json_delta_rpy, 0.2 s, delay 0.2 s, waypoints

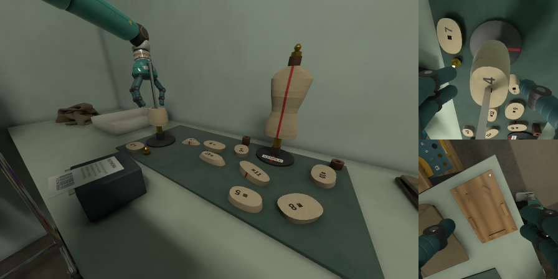R 364 -398 1091, 0 0 -100, -100 8 0, 72, tips 0 -46 146, 12 44 146, -12 44 146. L 336 649 969, -3 -26 -96, 96 26 -10, 68, tips 0 43 145, 12 -42 146, -12 -43 146. Base. Head 52 24. Camera 165 72 1056, 57 72 -40, 78 -62 0

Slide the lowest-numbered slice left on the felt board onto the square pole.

{"right": {"position": {"x": -0.4, "y": -0.1, "z": 0.4}, "rotation": {"roll": 0.1, "pitch": -0.1, "yaw": -0.1}, "grip": 0.58, "index": {"index_x": 0.0, "index_y": 1.0, "index_z": 0.0}, "middle": {"middle_x": 0.0, "middle_y": 1.0, "middle_z": 0.0}}, "left": {"position": {"x": -68.3, "y": -13.6, "z": 14.4}, "rotation": {"roll": 0.0, "pitch": 0.0, "yaw": -0.1}, "grip": 0.45, "thumb": {"thumb_x": 0.0, "thumb_y": -5.7, "thumb_z": 0.0}, "index": {"index_x": 0.0, "index_y": 4.5, "index_z": 0.0}, "middle": {"middle_x": 0.0, "middle_y": 4.5, "middle_z": 0.0}}, "base": {"forward": 0.3, "left": -0.4, "turn_left": 0.0}}
